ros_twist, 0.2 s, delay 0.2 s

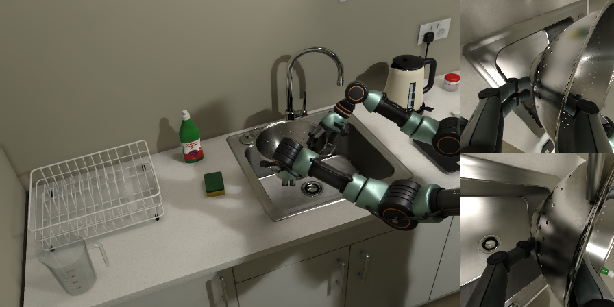R 666 -135 1037, 43 45 -78, 55 55 62, 0, tips 0 -8 145, 12 7 146, -12 6 146. L 698 14 1049, 22 -56 -80, 25 -76 60, 23, tips 0 21 145, 12 -18 146, -12 -18 146. Camera 276 1029 2021, 41 -66 -62, -88 -45 -10

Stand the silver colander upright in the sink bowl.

right_twist: {linear: {x: 0.000, y: 0.000, z: 0.000}, angular: {x: 0.00, y: 0.00, z: 0.00}}
right_gripper: {position: 0.000}
right_thumb: {thumb_x: 0.000, thumb_y: 0.000, thumb_z: 0.000}
right_index: {index_x: 0.000, index_y: 0.000, index_z: 0.000}
right_middle: {middle_x: 0.000, middle_y: 0.000, middle_z: 0.000}
left_twist: {linear: {x: -0.015, y: 0.038, z: 0.124}, angular: {x: 0.00, y: 0.00, z: 0.00}}
left_gripper: {position: 0.074}
left_thumb: {thumb_x: 0.000, thumb_y: -0.009, thumb_z: -0.004}
left_index: {index_x: 0.000, index_y: 0.000, index_z: 0.000}
left_middle: {middle_x: 0.000, middle_y: -0.011, middle_z: -0.003}
